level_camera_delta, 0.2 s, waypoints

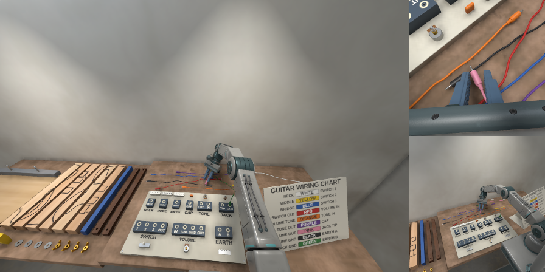R 17 731 629, -43 77 -48, -75 0 67, 21. Base. Camera 770, 0 53 85, 100 0 0

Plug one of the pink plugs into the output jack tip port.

R497521497501499500500 B500500500
